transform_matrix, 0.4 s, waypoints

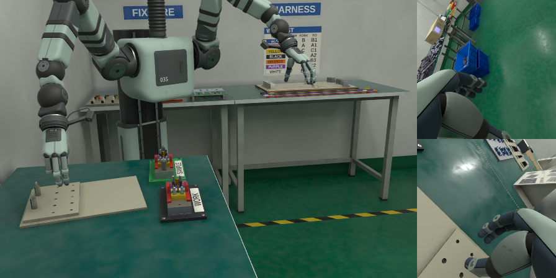R 430 -544 88, -1 1 -100, 89 -45 -1, 31, tips 13 17 105, 20 60 105, 5 62 106, -8 34 55. L 481 289 236, 0 0 -100, -100 0 0, 81, tips 13 10 103, 18 -89 104, 3 -89 105, -11 -90 102. Base. Camera 1299 -837 416, -73 63 -27, 66 75 -3
right matrix: 0.450 0.893 -0.007 0.430 0.893 -0.450 0.012 -0.544 0.007 -0.011 -1.000 0.088; gripper: 0.031; thumb: 0.013 0.017 0.105; index: 0.020 0.060 0.105; middle: 0.005 0.062 0.106; ring: -0.008 0.034 0.055
left matrix: 0.000 -1.000 -0.001 0.481 -1.000 0.000 0.000 0.289 0.000 0.001 -1.000 0.236; gripper: 0.081; thumb: 0.013 0.010 0.103; index: 0.018 -0.089 0.104; middle: 0.003 -0.089 0.105; ring: -0.011 -0.090 0.102
base: 0.000 0.000 0.000

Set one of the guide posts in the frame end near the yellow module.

right matrix: 0.417 0.909 -0.017 0.385 0.909 -0.417 0.003 -0.606 -0.004 -0.016 -1.000 0.073; gripper: 0.023; thumb: 0.013 0.021 0.105; index: 0.020 0.058 0.105; middle: 0.005 0.058 0.106
